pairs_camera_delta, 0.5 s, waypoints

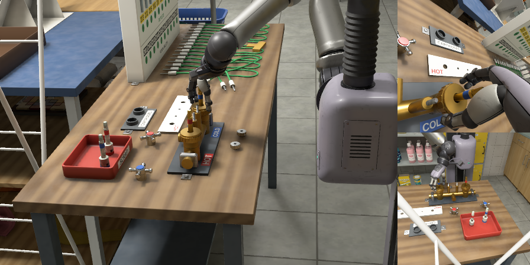R 6 -77 1514, 7 90 44, -52 -34 78, 58, tips 13 4 104, 20 74 105, 5 74 105, -9 34 55. Base. Camera 1495, -6 -89 -44

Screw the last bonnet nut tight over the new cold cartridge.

position x=+0 y=+4 z=+2 rotation rx=-4.3 ry=-58.5 rz=-28.7 grip=+1 thumb thumb_x=+0 thumb_y=+0 thumb_z=+0 index index_x=+0 index_y=+0 index_z=+0 middle middle_x=+0 middle_y=+0 middle_z=+0 ring ring_x=+0 ring_y=+0 ring_z=+0 | base forward=+0 left=+0 turn_left=+0.0
